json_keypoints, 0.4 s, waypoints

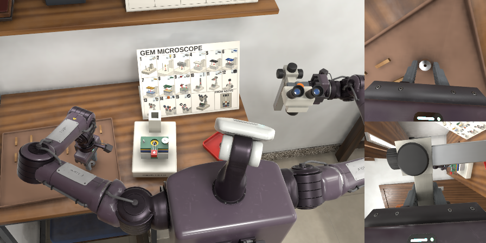R 482 -347 345, 15 99 0, 0 0 -100, 30. L 486 368 25, 0 0 -100, -85 52 0, 35. Base. Camera -357 224 1404, 58 -14 -81, -17 -98 4
{"right": {"points": [464.3, -465.5, 345.3, 482.5, -346.8, 369.7, 482.5, -347.0, 319.9]}, "left": {"points": [485.8, 368.2, 144.9, 462.2, 382.1, 24.9, 508.9, 353.5, 24.9]}, "base": [0.0, 0.0, 0.000]}

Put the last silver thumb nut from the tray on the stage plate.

{"right": {"points": [464.0, -466.3, 349.5, 481.9, -347.6, 358.5, 481.9, -347.7, 338.5]}, "left": {"points": [485.0, 368.1, 140.9, 461.6, 382.0, 20.9, 508.3, 353.4, 20.9]}, "base": [0.3, -0.4, -0.001]}
